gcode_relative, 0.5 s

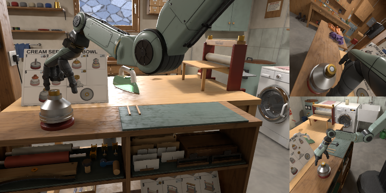R 763 184 1002, 0 0 -100, 79 61 0, 73, tips 19 -7 148, 19 118 150, 8 53 89, -13 48 80. Camera -19 345 1199, 77 -56 -30, -58 -81 2

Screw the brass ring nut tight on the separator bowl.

G91 G1 X-5.2 Y18.2 Z-0.6 A0.0 B0.0 C0.0 S55.1
M100 (thumb) 0.2 9.5 0.1
M100 (index) 0.4 -9.9 0.3
